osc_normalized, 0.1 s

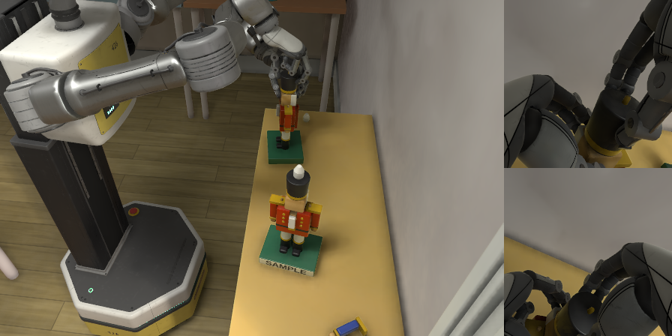R 571 175 275, -1 1 -100, 99 -16 -1, 43, tips 14 21 134, 26 80 136, 7 80 135, -11 46 61. L 571 183 212, 20 -82 -54, -97 -24 0, 37, tips 14 -24 134, 26 -77 135, 7 -77 135, -11 -46 60. Base. Camera 689 -834 899, -16 70 -70, 98 21 -1

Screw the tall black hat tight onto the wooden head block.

[-0.003, 0.001, 0.002, -0.006, -0.001, -0.039, 0.14, 0.000, -0.013, 0.000, 0.000, 0.010, 0.000, 0.000, 0.006, 0.000, 0.000, 0.007, -0.007, 0.000, 0.000, 0.000, 0.000, 0.000, 0.000, 0.58, 0.000, 0.000, 0.000, 0.000, 0.000, 0.000, 0.000, 0.000, 0.000, 0.000, 0.000, 0.000, 0.000, 0.000, 0.000]
